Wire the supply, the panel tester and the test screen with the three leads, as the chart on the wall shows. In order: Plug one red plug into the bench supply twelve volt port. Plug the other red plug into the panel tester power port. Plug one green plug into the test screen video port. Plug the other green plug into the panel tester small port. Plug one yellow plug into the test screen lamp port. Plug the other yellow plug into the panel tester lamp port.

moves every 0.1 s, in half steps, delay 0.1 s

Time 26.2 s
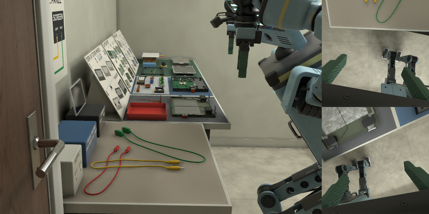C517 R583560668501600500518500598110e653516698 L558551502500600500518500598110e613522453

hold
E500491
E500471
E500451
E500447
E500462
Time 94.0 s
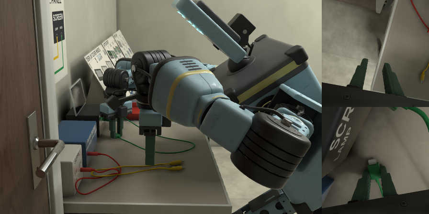C517 R461624550500600500571500571020e501568616 L494590435500600501499499600031e543558379

hold
hold
R500484498
R500460490500496498500
R501438462500480500500e491466470
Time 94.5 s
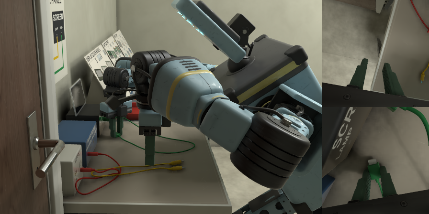C517 R461621550500600500570500571020e501568616 L494590435500600501499499600031e543558379

R503436434500460500500e483460446
R506458404502440500500
R506486388502424500500
R502508386500422500500
R492516398498430502500
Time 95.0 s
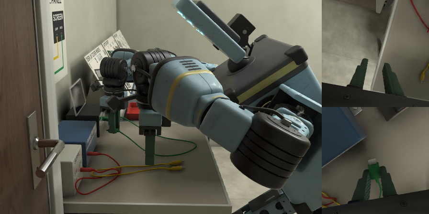C517 R462611528500600501527499596020e496562599 L494590435500600501499499600031e543558379

R479524436500454502500
R470528473500480500500
R478518496
R492508500
R500500500500500502500
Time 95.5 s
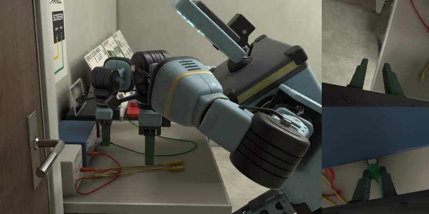C517 R457616516500600500499500600020e493565583 L494590435500600500499500600031e543558379

hold
hold
hold
R496500502
R492500506
R490500508
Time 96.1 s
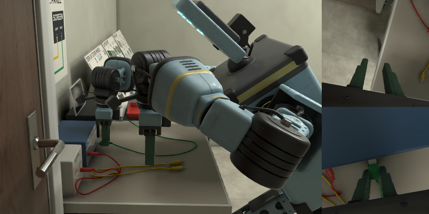C517 R456616516499600500499500600020e493565584 L494590435500600501499499600031e543558379

R490500508
R492500506
R490500504
R490500502
R490500500
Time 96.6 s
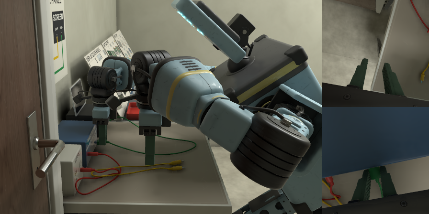C517 R453616518499600500499500600020e493565584 L494590435500600501499499600031e543558379

R488500500
R488500500
R488500500498500502500
R486502500
R484502500
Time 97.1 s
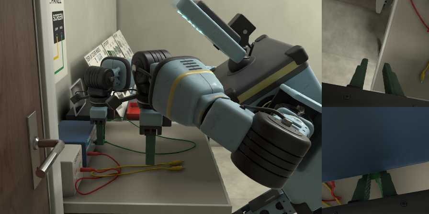C517 R452616518500600499499501600020e493566582 L495590435500600501499499600031e543558379

R484500500
R482502500
R480502500
R484502500
R482502500
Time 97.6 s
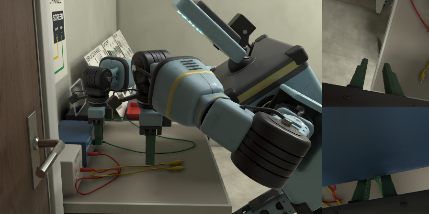C517 R450616518500600500499500600020e493566582 L495590435500600501499499600031e543558379

R480502500
R476502500
R496502500500500500500
R496502500500500504500
hold
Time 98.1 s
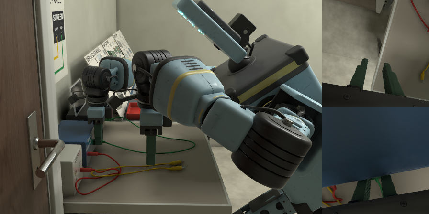C517 R450616518501600500499500600020e493566581 L494590435500600501499499600031e543558379

hold
hold
hold
R498502500498500502500
R500502500
R500500500500500502500
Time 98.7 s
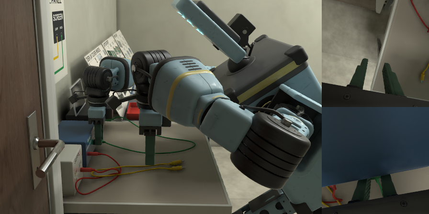C517 R450616518499600499499501600020e493566582 L494590435500600501499499600031e543558379

hold
hold
R500500500500500500512
hold
hold
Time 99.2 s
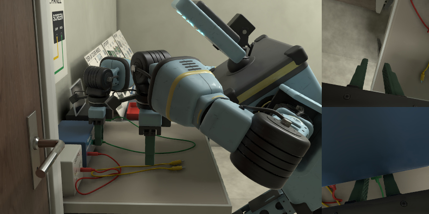C517 R450616518499600500499500600032e493566582 L494590435500600501499499600031e543558379

hold
R502490500
R506470500
R520456496500514500500
R542452491500538500500
R556464487500560500500
